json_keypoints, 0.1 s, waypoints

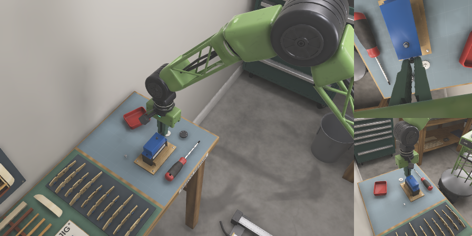R 904 -60 937, 2 10 -99, 97 -23 0, 8. Base. Camera 599 541 1886, 24 -57 -79, -93 -37 -1
{"arm": {"points": [901.2, -72.3, 1056.0, 890.7, -57.4, 936.6, 917.6, -63.6, 936.6]}, "base": [0.0, 0.0, 0.000]}

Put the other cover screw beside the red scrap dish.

{"arm": {"points": [907.5, -77.3, 1082.0, 900.7, -63.2, 962.6, 920.2, -67.7, 962.6]}, "base": [-0.1, 0.1, 0.000]}
